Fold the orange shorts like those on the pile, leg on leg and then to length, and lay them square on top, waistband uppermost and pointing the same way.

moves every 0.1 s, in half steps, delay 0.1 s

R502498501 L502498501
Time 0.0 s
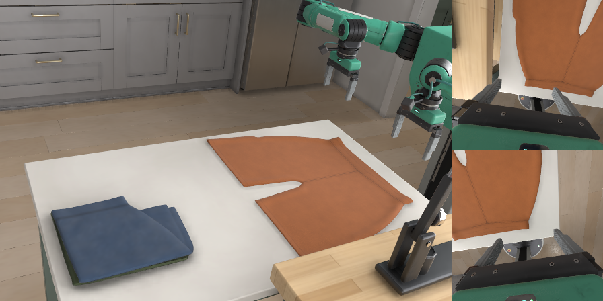C532 R615671639501600500455500589110e597629729 L646663543500600500455500589110e727621499

B500498500
B499491501
B498482502
B497473504
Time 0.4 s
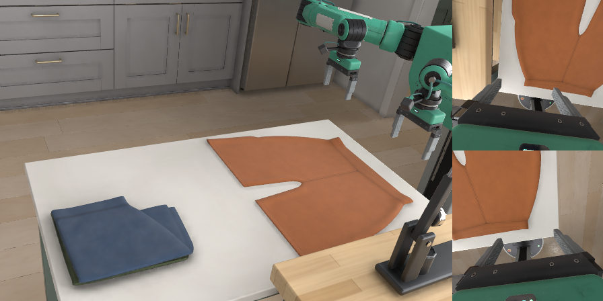C532 R614671641501600501455500589110e596629732 L645664545500600501454499589110e726621503

B496464504
B495456505
B494450506
B494444507
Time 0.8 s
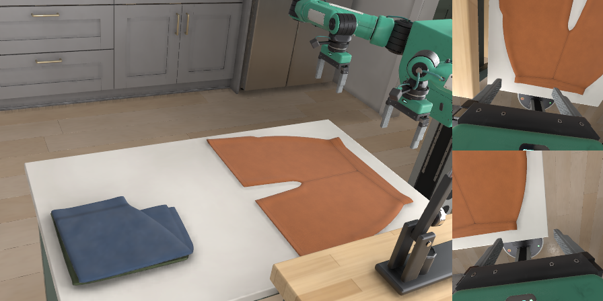C532 R608671657501600501454500589110e588629747 L640663561500600500453500588110e722620519

B493438507
B493434508
B492432508
B492430508
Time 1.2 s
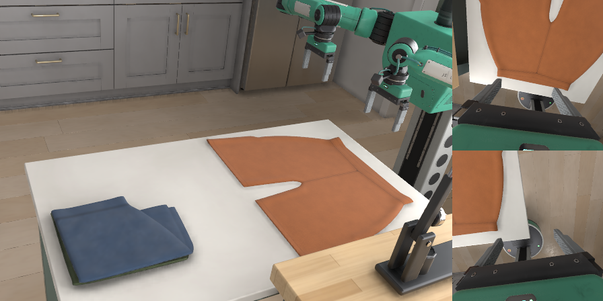C532 R596671683501600500451500587110e577629769 L632663588500600500451500587110e716621545

B492429508
B493430509
B493432508
B493435507
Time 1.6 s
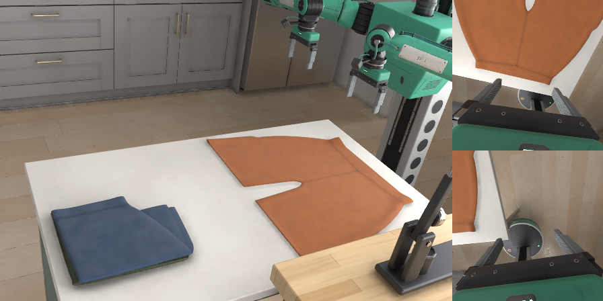C532 R586671705501600500449500586110e563629793 L624663611500600500449500586110e708621572

B493440507
B494446507
B495452506
B495459505
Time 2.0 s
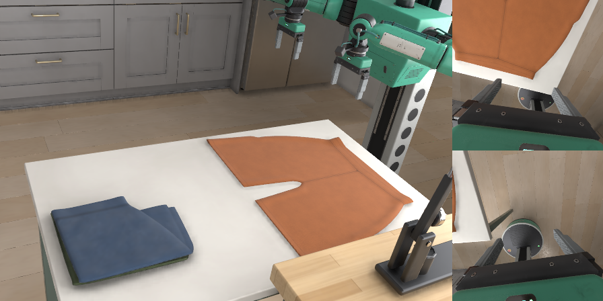C532 R577671724501600500448500585110e552629812 L616663631500600500447500585110e701621594

B496467504
B497476502
B498485501
B499493501
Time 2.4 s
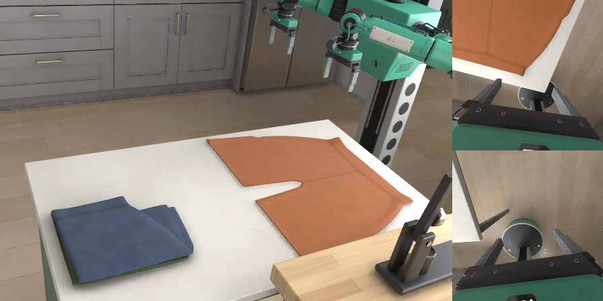C532 R572671734501600500447500585110e547629821 L612663641500600500446500584110e698621604

B502496504
B504493508
B507488514
B510483520
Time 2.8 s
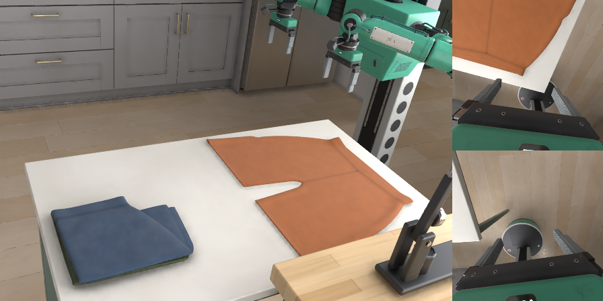C532 R571671732501600501445500584110e543629819 L613664639500600500444500583110e698621606

B513478526
B515473531
B518469536
B521465542
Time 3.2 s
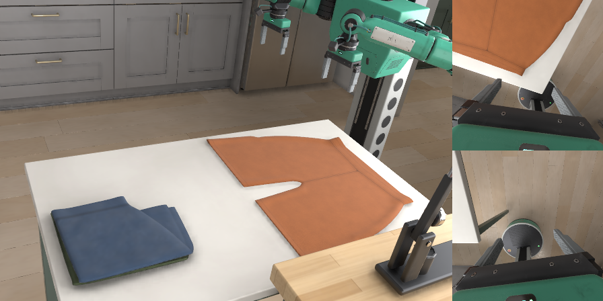C532 R563671727501600501438500578110e527629811 L613663639500600500437500578110e701621613

B524460547
B526456552
B528453555
B530450559
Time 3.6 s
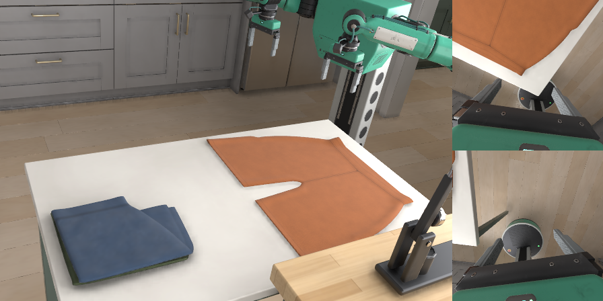C532 R550671717501600501427500568110e502629795 L613663637500600500426500568110e704621625

B532447563
B535444567
B536442569
B537440571
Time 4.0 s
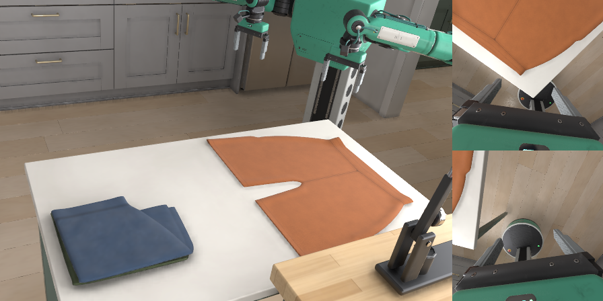C532 R537671701501600501415500553110e475629768 L614663635500600500415500552110e706621641

B538438574
B540437575
B540437575
B540436577
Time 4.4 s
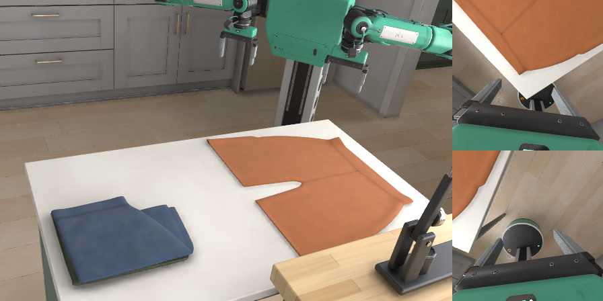C532 R525671681500600501405500533110e450629732 L615663633500600500405500532110e704621659

B540436578
B540436576
B540437574
B539438574
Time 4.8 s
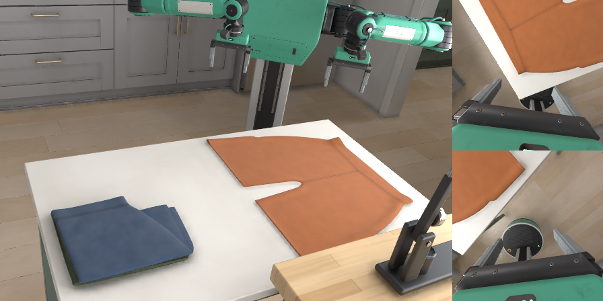C532 R519671657500600501401500510110e434629691 L617663632500600500400500510110e697621676

B538440573
B536441570
B535444566
B534446565
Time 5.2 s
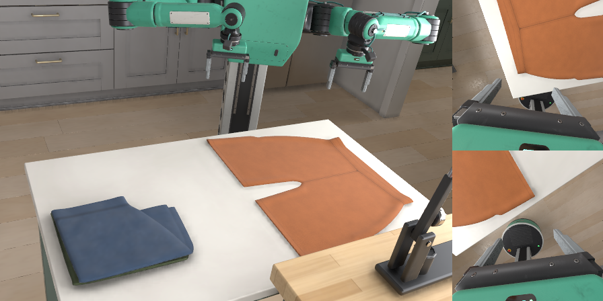C532 R518671635500600501401500489110e427629650 L619663630500600500401500489110e688621691

B531449561
B529452557
B527455552
B524459548
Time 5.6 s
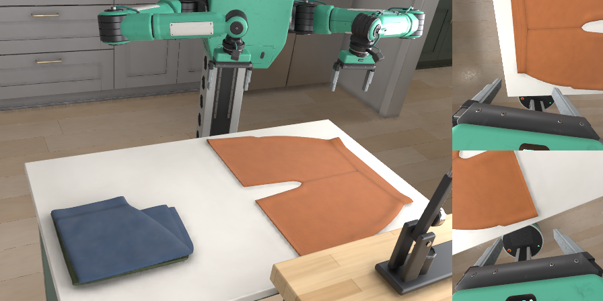C532 R520671617500600501404500473110e429629616 L621663630500600500404500472110e679621701

B521464543
B519468538
B516471534
B513476528
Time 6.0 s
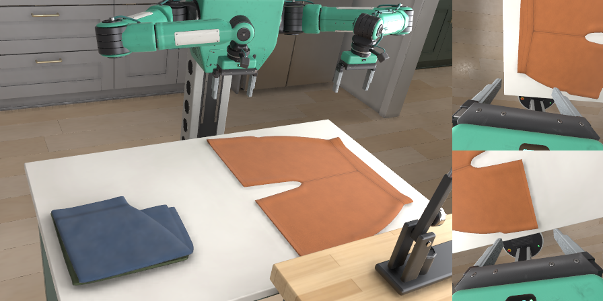C532 R524671604500600501408500460110e433629594 L622663629500600500408500460110e671621708

B511482521
B508487515
B505492510
hold
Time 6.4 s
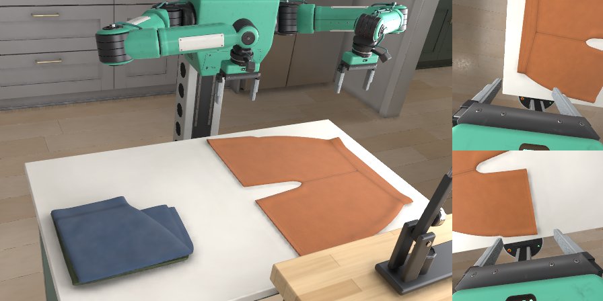C532 R526671600500600501410500457110e436629584 L623663629500600500410500456110e668621710

hold
hold
R496510507497500498460 L500514504497500498460
R494526510495500497460 L498530503491500495460
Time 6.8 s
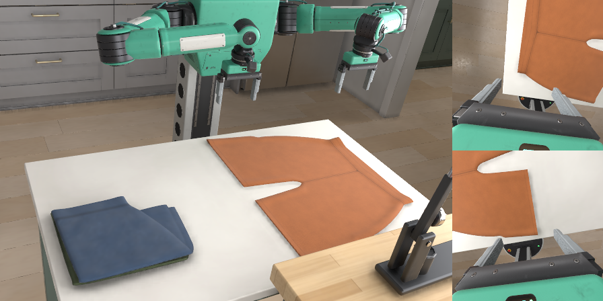C532 R526673601500600499410500457088e435630584 L623666630501600498410500456093e668621710

R491536516493500496460 L498542508490500494460
R491538520491500495468 L499546511487500495464
R490544522489500496500 L499552511483500493500
R489550524489498496500 L499558511482498492500
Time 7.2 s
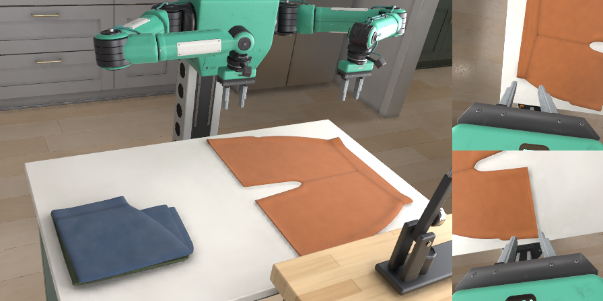C532 R524682605503600492410500457045e433634584 L623676631506599488410500456046e670626715

R488554525490498494500 L499564511483498490500
R488554525488500493500 L499566511483500490500e508526523
R486554524487500495500 L499568511482500492500e506528522
R487556527487498495500 L498566512482500492500e506530522
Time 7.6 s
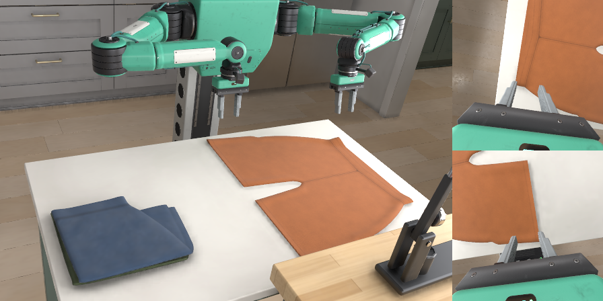C532 R522692609507599485410500456045e431640585 L623689633512596477410500456046e672632720

R488554525488498493500 L498564512482500492500e506530522
R489552524490500494500 L499562511483500490500
R487546523490500494500 L500556509484500491500
R490542522491500495500 L499550511486500492500
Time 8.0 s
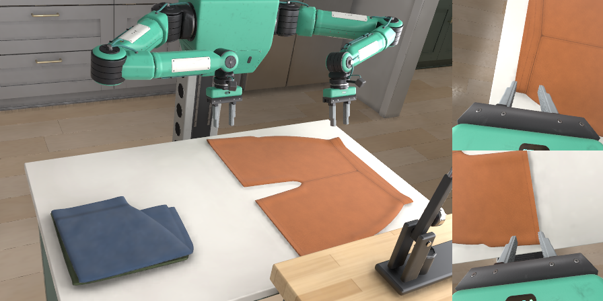C532 R519704614512597477411500455045e430647585 L622702635518592465410500456046e673639724

R490536517490500497500e504518500 L499542511487500495500
R494530515492500498500 L498532508489500496500
R497516510 L497518505
L499506502
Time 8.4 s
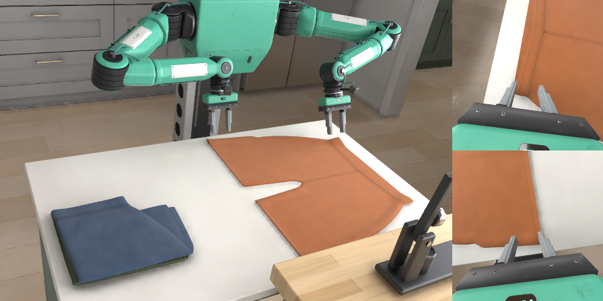C532 R518710617514595472410500455045e431650585 L622710637520588458410500455046e673643726

hold
hold
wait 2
R497498501 L499496502
hold
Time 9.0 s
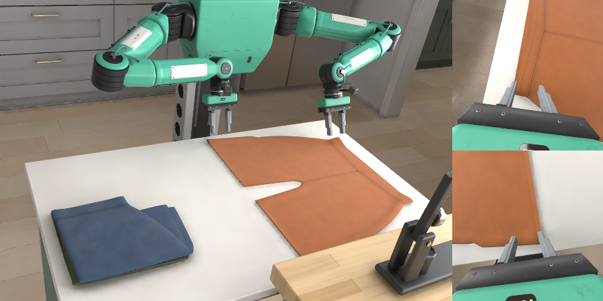C532 R518710617513595472410500455045e431650585 L622710636520588458410500455046e673643726

R497498501
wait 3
R499506502 L496504502
R499514502 L495512501
R499520502 L496520500
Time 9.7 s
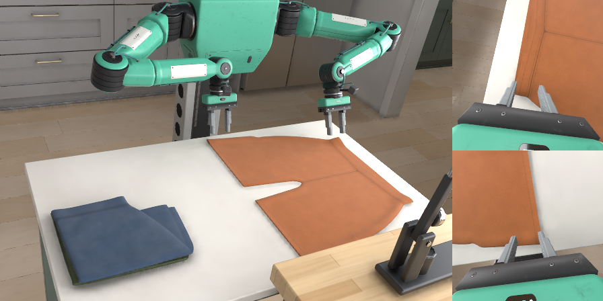C532 R518711617513595472410500455045e431651586 L622711637520588458410500455046e673643726

R499522502 L497524498
R499524502 L496524500
R499524502 L495524501
R499522502 L497520501
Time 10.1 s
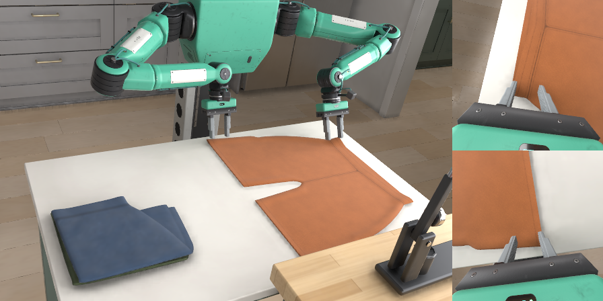C532 R518716617513595472410500455045e431654586 L621716636520588458410500455046e673646724

R499516502 L497516501
R499508502 L497508501
hold
hold
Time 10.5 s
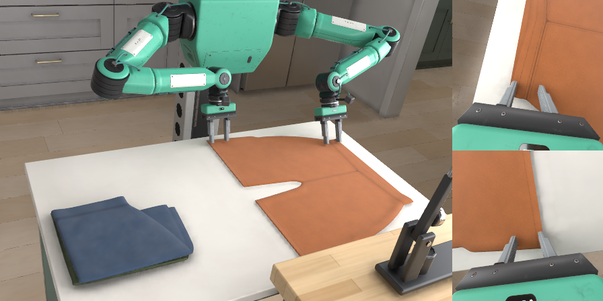C532 R518719617513595472410500456045e431656586 L621719636521588458410500455046e672647724

hold
R500502500 L500502500
R498504499 L500504500
R497506501 L499506502e499500495
R499504502 L499508502e498498492
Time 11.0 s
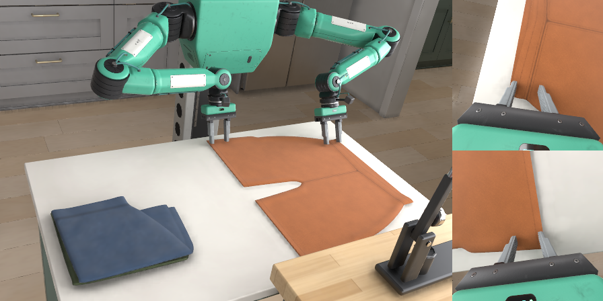C532 R518720617514595472410500456045e431656586 L621719636521588458410500455046e672647723

R499504502 L499508502500500500500
hold
hold
hold
R502502504500498500490 L496508500502500501490
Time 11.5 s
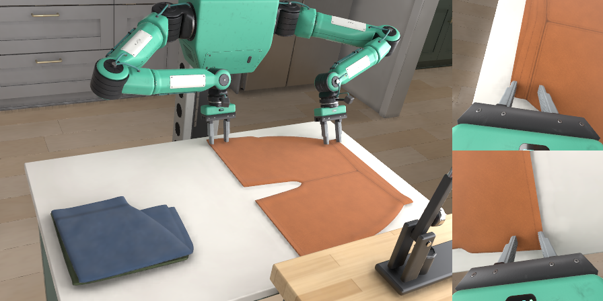C532 R518720617514595472410500455045e431656586 L621719636521588458410500455046e672647723

R504502505500498500490 L494506499502500501490
R506504506500500500490 L492506498500498500490
R506502506502500501492 L492504498
hold
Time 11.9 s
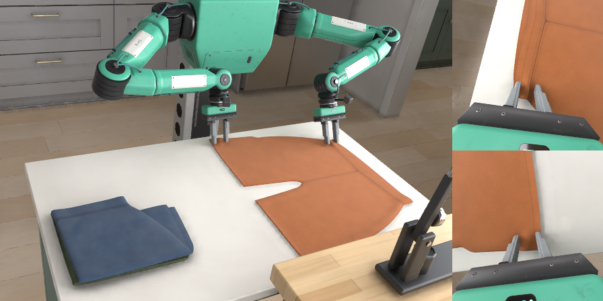C532 R519720618514595472411500455028e433657586 L620719635522588458411500455028e672647721

R501502503500500500503
R499502502
hold
hold
L497506501502502501503
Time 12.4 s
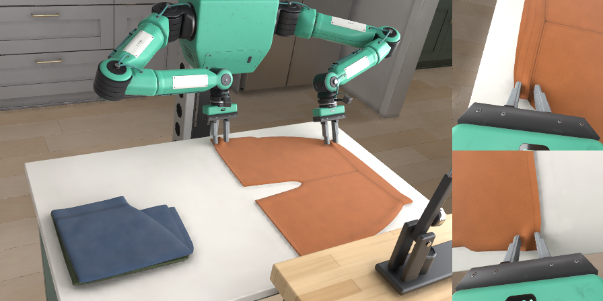C532 R519720618514595472411500455031e433657586 L620719635522588458411500455028e672647721

hold
hold
R501502503500500500490 L497504501499500502490
R505502503500500500490 L494504499499500502490
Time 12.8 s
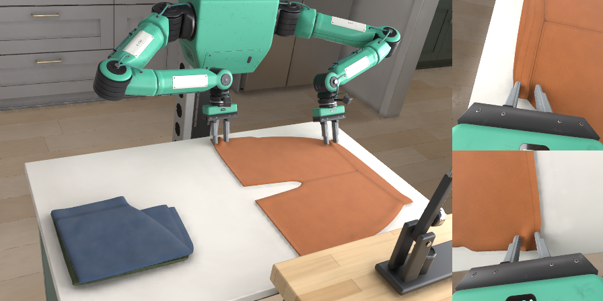C532 R519720618514595472411500455031e433657586 L620719635521588458410500455031e672647721

R507502504500500500490 L492506498500500500490
R506502506500500500491 L492506498502500501490
L494504499502500501497
R501504503502500501503
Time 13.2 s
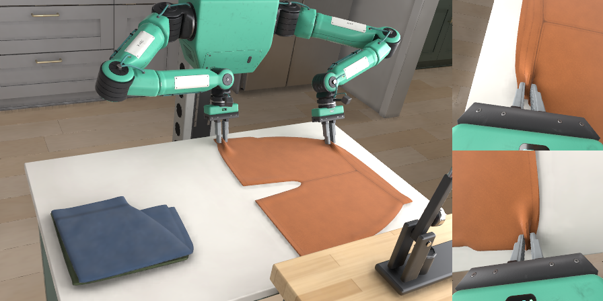C532 R521720619514595472411500455012e435657585 L619719635521588458411500455013e672647719

hold
R499502502
hold
hold
R499502502500500500492 L497504501500500500493
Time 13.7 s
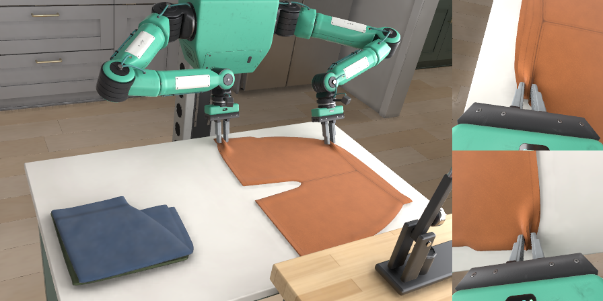C532 R521720619514595472411500455015e435657585 L618719634521588458411500455013e672647719

R499502502500500500492 L497504501500500500493
R501502503500500500495 L496506502500500500495
R499502502500500500495 L496506502501500503495
R499504502 L497504501501500503495
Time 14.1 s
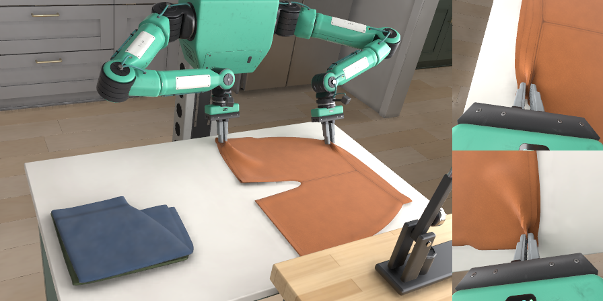C532 R521720619514595472411500455004e436657585 L618719634521588458411500455010e672647719

L496504500
R501502503
hold
R501504503
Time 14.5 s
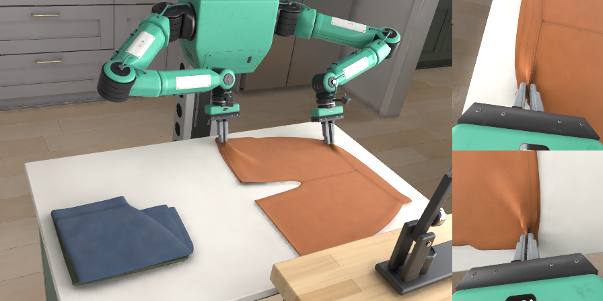C532 R521720619514595472411499455004e436657585 L618719634521588458411500455010e672647719

L496506500500500500500
hold
hold
hold
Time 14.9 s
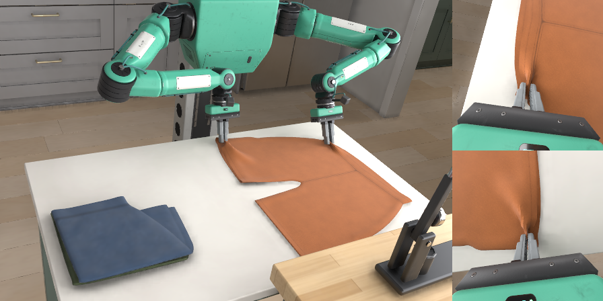C532 R521720619514595472411499455004e436658585 L618719634522588458411500455010e672648718

R498492503503500499500 L498498503502500501500
R497482505504500500500 L497492505503500502500
R497472505503500502500 L497484505
R499466506503500502500 L496478507502500501500
R499464506505500503500 L496478507503500502500
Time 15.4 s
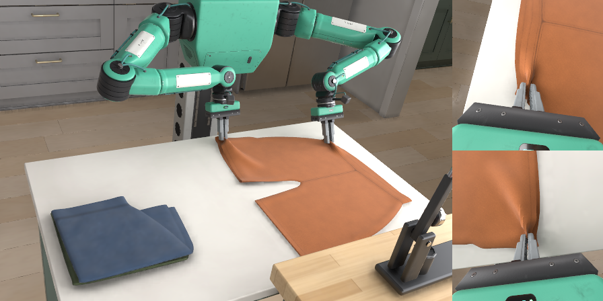C532 R521715620513596475411500455004e436655584 L617716635521589459411500455010e672646719

R497462505505500503500 L494476506
R496460502505500503500 L495474504503500502500
R496458502505500503500 L497474505503500502500
R498454503507500504500 L497472505503500502500e499480497
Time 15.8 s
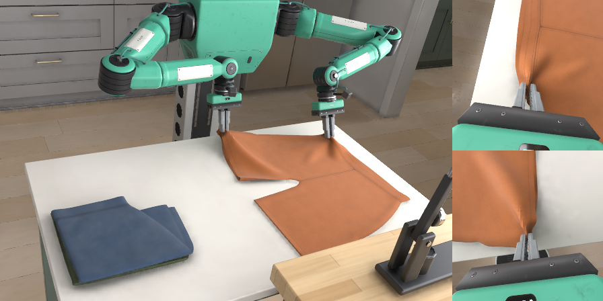C532 R521708620511597478411500455004e436649584 L617712636519590461411500455010e672644720

R498454503507500504500 L496470507505500503500
R499450502507500504500 L497468505506500501500
R499448502507500504500 L497468505508500502500
R500446500510500503500 L497468505507500504500
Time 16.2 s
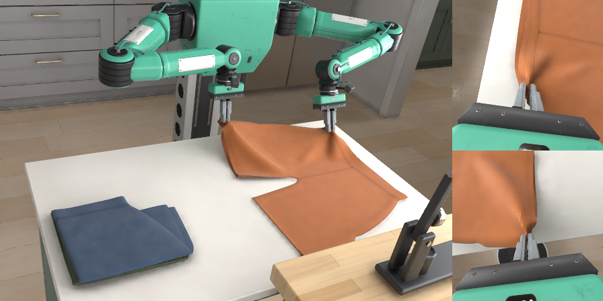C532 R521698620508598483411500455004e436643583 L616706637518592465411500455010e672640720

R501444498510500503500 L497466505507500504500
R500442496509502505500e500462500 L497464505507500504500e498492496
R501440494507500504500 L498464503510500503500e500478496
R505440491507500504500 L499464502510500503500
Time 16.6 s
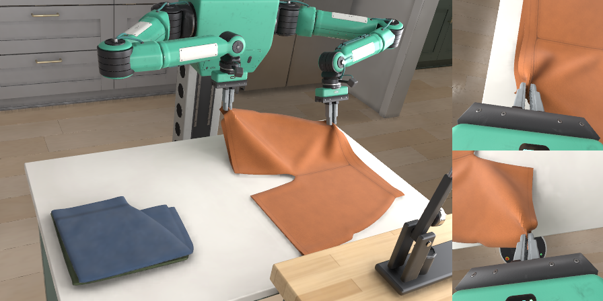C532 R521686619505599489411500455004e436635584 L616699637515594470411500455010e672636720

R505438487507500504500 L498462499509500505500
R507440483505500503500 L499464497509500505500
R509440480505500503500 L501464498509500505500
R511444476505500503500 L503466495510500503500
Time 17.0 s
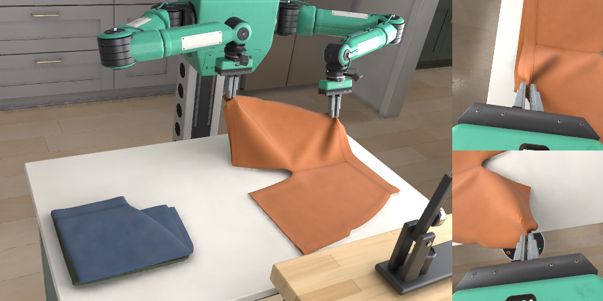C532 R523673616503600494411500455004e437630584 L616692637511596476411500455010e672632719

R512448470505500503500 L506468490511500504500
R516454463505500503500 L507470483510500506500
R519454458503500502500 L509472480509500505500
R520458456503500502500e515472502 L511476476510500503500
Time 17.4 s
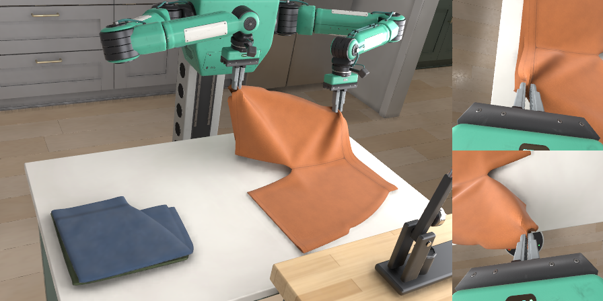C532 R527663608501600498411500455004e440626584 L618685634508598484411499455010e671630715

R521464455503500502500e510454506 L512478475510500503500
R523466451503500502500e517466503 L511478472509500505500
R523468451503500502500e526482499 L513480473507500504500
R524474449503500502500e526484499 L515484469507500504500
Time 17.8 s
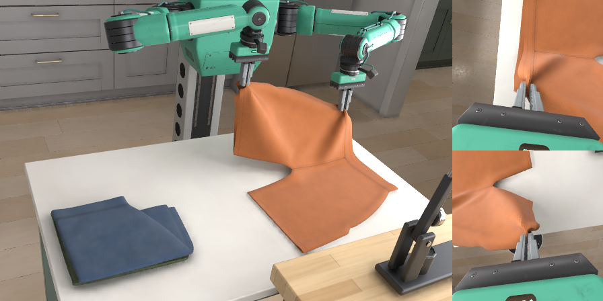C532 R532655598499600502411500455004e443619584 L621681628504599491411500455010e669628710

R525476448503500502500e523468504 L515486469508500502500
R524480449503500502500e526472503 L514488471508500502500
R521484452502500501500e528486500 L513492473507500504500
R519488455502500501500 L513494473507500504500
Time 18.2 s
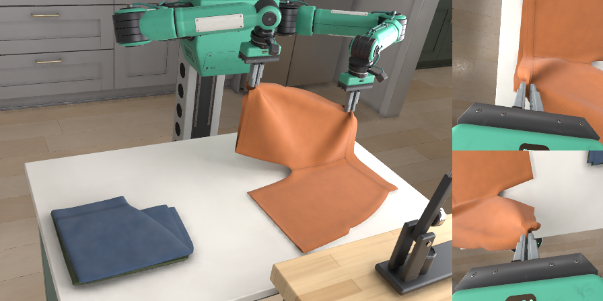C532 R538651587497600505411500455004e449614585 L624678621502600497411500455010e667627704

R520490456502500501500 L510496474507500504500
R521494459503500502500e530488501 L509496475507500504500
R517494462e528478504 L510496478508500502500
R515492465502500501500e526484503 L511494481506500501500e488494472
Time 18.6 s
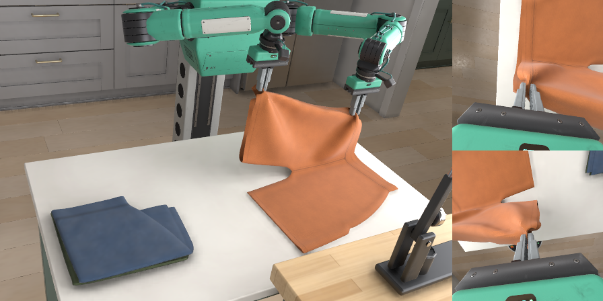C532 R543650577496600508411500455004e455611585 L627678615498600503411500455010e665627698

R514494467e528496500 L508496482505500503500e489494475
R514496471502500501500 L507496483503500502500
R512498475 L506498485503500502500
R506498485
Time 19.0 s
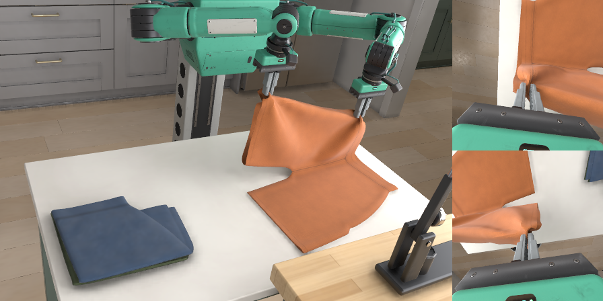C532 R546649570495599510411500455004e460611585 L629678611497600507411500455010e664626694

hold
L499496502
hold
hold
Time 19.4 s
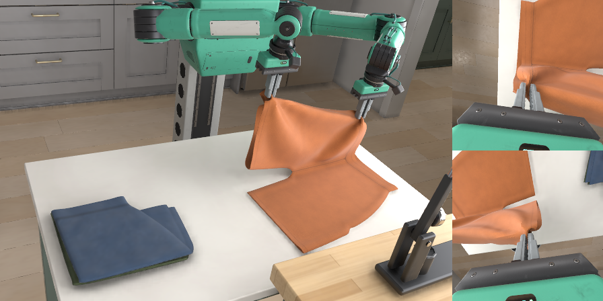C532 R547649569495599509411500455004e460611585 L630678610496600507411500455010e663626694

hold
hold
hold
hold
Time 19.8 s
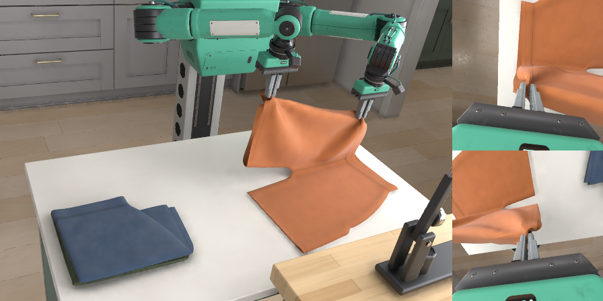C532 R547649569495599509411500455004e460611585 L630678610496600507411500455010e663626694

hold
hold
hold
hold
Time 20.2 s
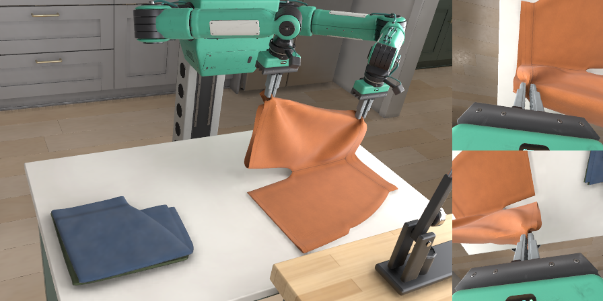C532 R547649569495599509411500455004e460611585 L630678610496600507411500455010e663626694

hold
hold
hold
hold
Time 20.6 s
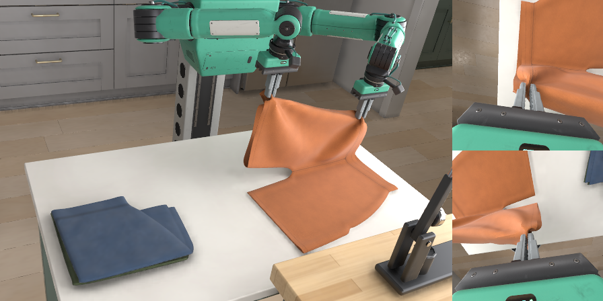C532 R547649569495599509411500455004e460611585 L630678610496600507411500455010e663626694

hold
hold
hold
hold
